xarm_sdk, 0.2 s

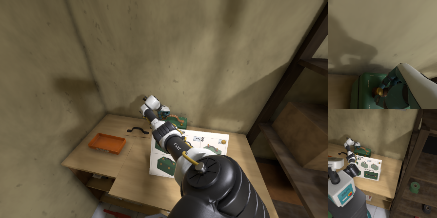R 474 -662 945, 0 0 -100, -15 -99 0, 7, tips 15 31 125, 16 61 126, 6 44 74, -10 40 66, -21 39 59. Base. Head -54 37. Camera 43 -77 1568, 46 -65 -60, -81 -58 0
arm.set_servo_cartesian([474.2, -662.0, 945.1, -179.9, -0.2, -8.5])
arm.set_gripper_position(58)
arm.move_thumb(15.4, 31.0, 124.8)
arm.move_index(15.5, 61.3, 126.0)
arm.move_middle(6.3, 43.8, 73.9)
arm.move_ring(-9.8, 40.4, 65.8)
arm.move_little(-21.5, 39.4, 59.3)
base.move(0.0, 0.0, 0.0)
head.move(-54.5, 36.7)

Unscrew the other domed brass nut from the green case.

arm.set_servo_cartesian([474.7, -662.5, 945.5, -179.9, -0.2, -2.3])
arm.set_gripper_position(0)
arm.move_thumb(16.0, 45.9, 120.0)
arm.move_index(18.4, 43.3, 120.0)
arm.move_middle(6.3, 43.8, 70.8)
arm.move_ring(-9.9, 40.4, 62.9)
arm.move_little(-20.9, 39.4, 56.7)
base.move(0.1, 0.0, 0.0)
